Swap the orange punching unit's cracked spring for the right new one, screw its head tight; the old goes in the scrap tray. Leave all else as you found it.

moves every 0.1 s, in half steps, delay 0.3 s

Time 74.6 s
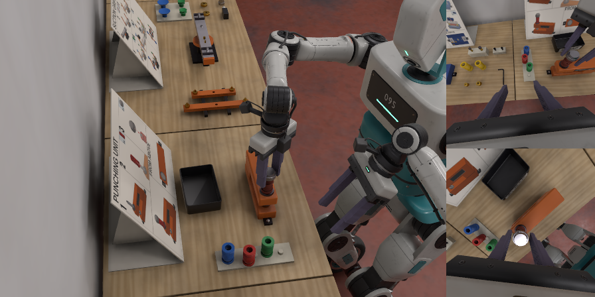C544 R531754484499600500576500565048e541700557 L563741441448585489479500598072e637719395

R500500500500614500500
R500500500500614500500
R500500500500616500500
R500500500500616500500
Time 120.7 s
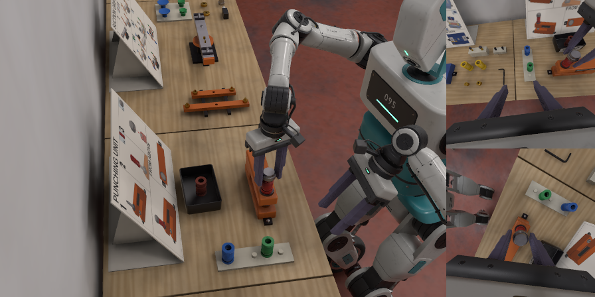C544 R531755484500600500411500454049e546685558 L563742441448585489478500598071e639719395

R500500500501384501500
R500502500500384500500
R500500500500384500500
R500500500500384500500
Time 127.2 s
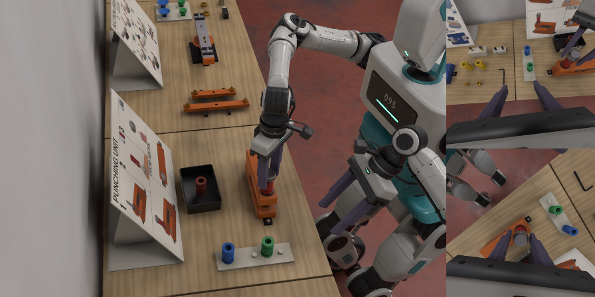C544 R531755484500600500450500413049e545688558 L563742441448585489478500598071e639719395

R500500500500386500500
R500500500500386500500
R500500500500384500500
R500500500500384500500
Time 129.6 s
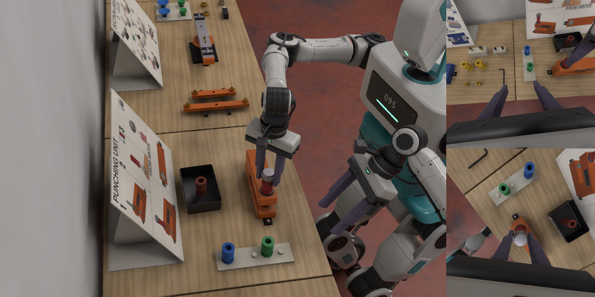C544 R531755484500600500415500553039e541701557 L563742441448585489478500598071e639719395

R500500500500548500500
R500500500500598500500
R500500500500614500500
R500500500500614500500
R500500500500616500500
R500500500500616500500
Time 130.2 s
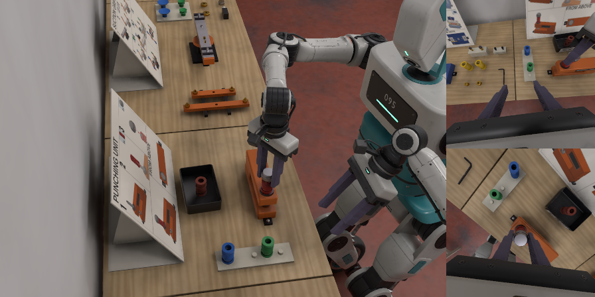C544 R531755484500600500439500579039e541701557 L563742441448585489478500598071e639719395

R500500500500614500500
R500500500500614500500e503484503
R500500500500616500500
R500500500500616500500
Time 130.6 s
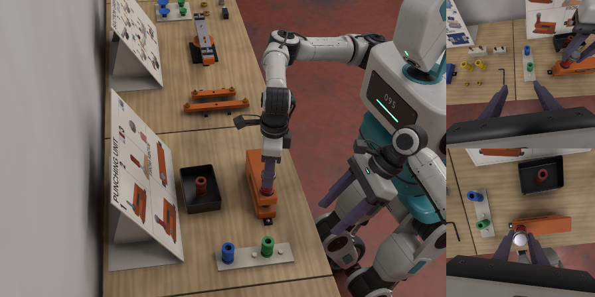C544 R531755484500600500511500599039e541699557 L563742441448585489478500598071e639719395

R500500500501616501500
R500500500501616501500
R500500500500614500500
R500500500500614500500
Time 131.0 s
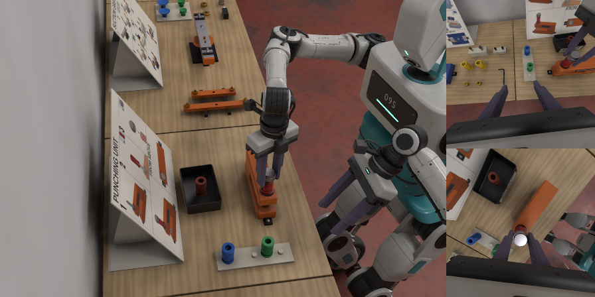C544 R531755484500600500588500547039e542697558 L563742441448585489478500598071e639718395

R500500500500616500500
R500500500500616500500
R500500500500614500500
R500500500500612500500e507480501
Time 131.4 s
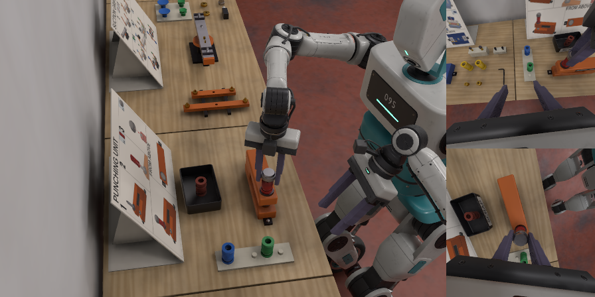C544 R531755484500600500593500464039e542695558 L563742441448585489478500598071e639718395

R500500500501598501500
R500500500501584501500
R500500500501576501500
R500500500500574500500
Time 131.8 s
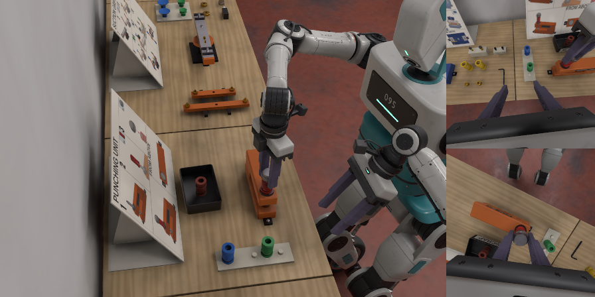C544 R531755484500600500533500406039e543692558 L563742441448585489478500598071e639718395

R500500500500574500500
R500500500500574500500
R500500500500576500500
R500500500500576500500
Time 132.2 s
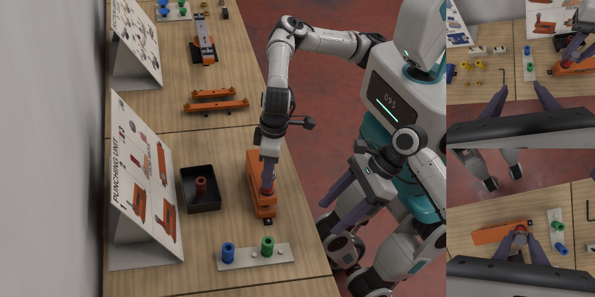C544 R531755484500600500474500403039e544689558 L563742441448585489478500598071e639718395

R500500500500576500500
R500500500500574500500
R499500501500548500500
hold
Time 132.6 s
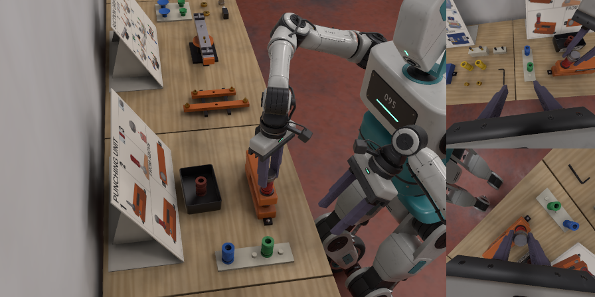C544 R531755484500600500428500430038e545687558 L563742441448585489478500598071e639718395

R500498500500504500500
hold
hold
hold
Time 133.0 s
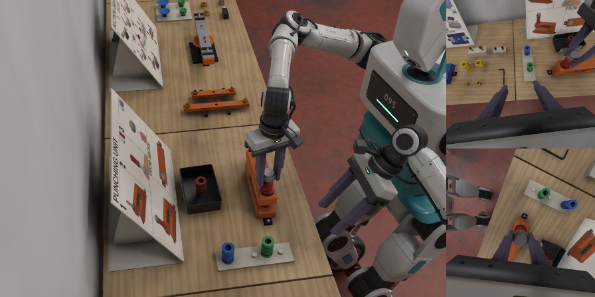C544 R531755484500600500409500459038e546686558 L563742441448585489478500598071e639718395

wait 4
R500496500500510500500
R500496500500520500500
hold
hold
R500498500500502500500
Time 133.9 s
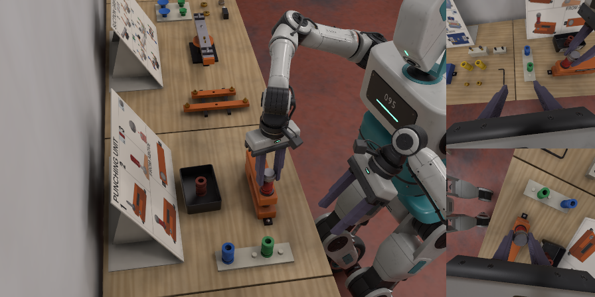C544 R531755484500600500408500461038e546685557 L563742441448585489478500598071e639718395

hold
hold
R500498500500500500522
hold
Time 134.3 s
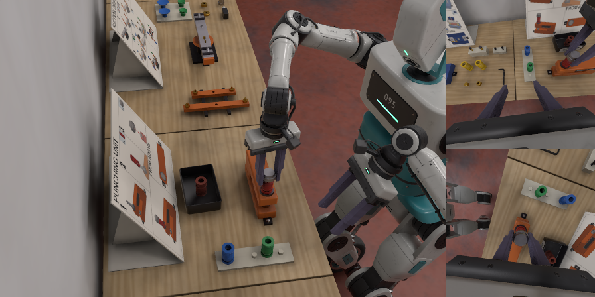C544 R531755484500600500405500468038e546685557 L563742441448585489478500598071e639718395

hold
hold
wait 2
R500498500500500500508
R500480500
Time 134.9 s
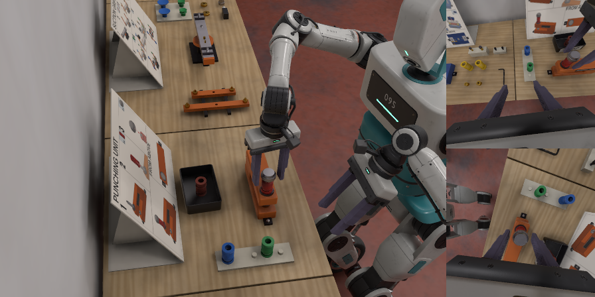C544 R531755484500600500405500468060e546685557 L563742441448585489478500598071e639718395

R501458501500498500515
R504438504496494504500 L500500500
R509428511489488509514
R514436518483478517500
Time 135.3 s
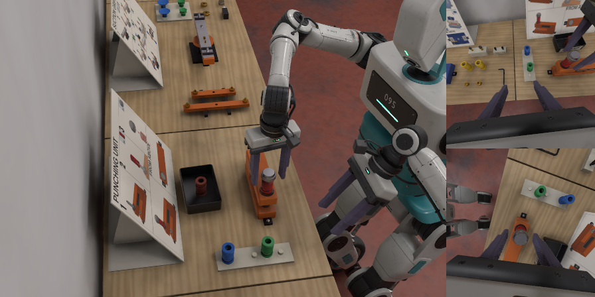C544 R531753484500600500405500468068e547684557 L563742441448585489478500598071e639719395

R515452522477472523512
R518464524477470525500
R521470524479468527512
R521474524479468530500
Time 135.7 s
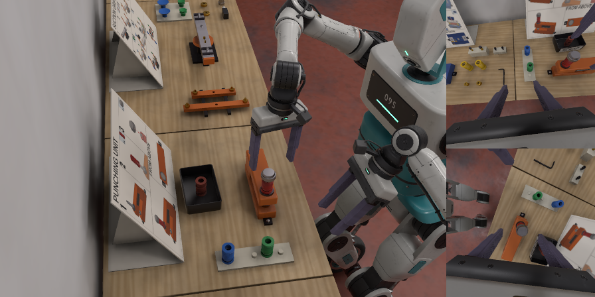C544 R533740486493599492409490459097e548677566 L563742440448585489479500598071e639719395

R521474524479470530507
R518478522485476526500e515490567
R514484518490482520500
R508492509495490512500
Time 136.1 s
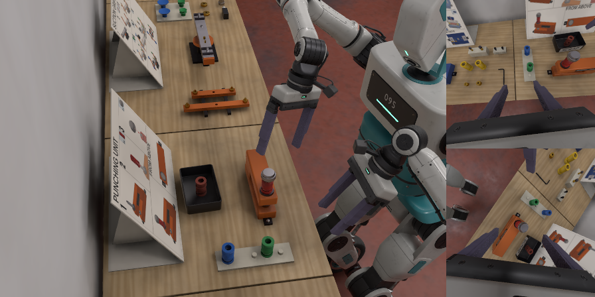C544 R537733491476593472426464443121e549672585 L563742441448585489479499598071e639719395

R503496503
hold
hold
hold
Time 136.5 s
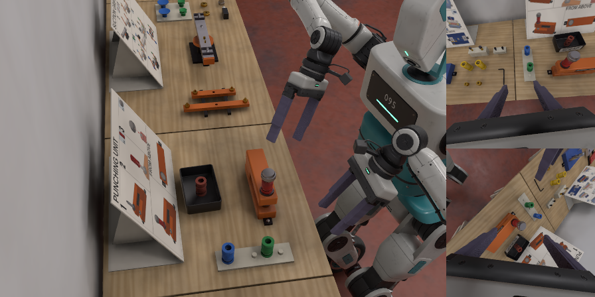C544 R540729495467585459442447438128e552671597 L563742441448585489479500598071e639719395

hold
R497502500
R497504500
hold
hold
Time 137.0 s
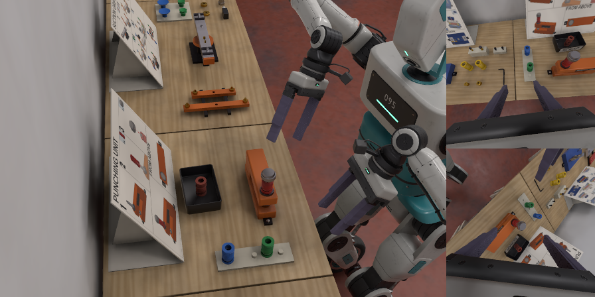C544 R541729495467585460442448438128e552671596 L563742441448585489478500598071e639719395

hold
hold
hold
hold
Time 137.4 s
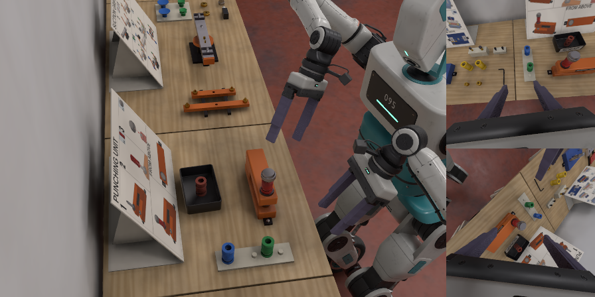C544 R540729495467585460441448438128e552671596 L563742441448585489478500598071e639719395

hold
hold
hold
hold
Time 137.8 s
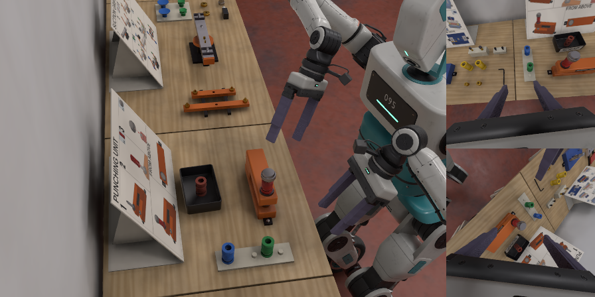C544 R540729495467585460441448438128e552671596 L563742441448585489478500598071e639719395

hold
hold
hold
hold
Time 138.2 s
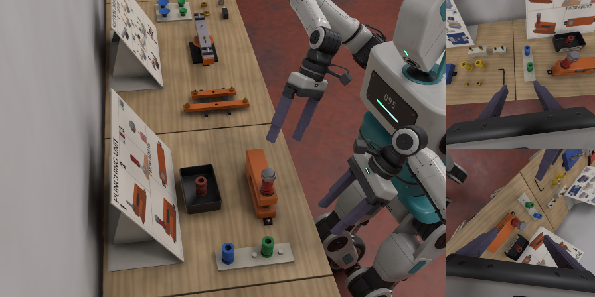C544 R540729495467585460441448438128e552671596 L563742441448585489478500598071e639719395

done
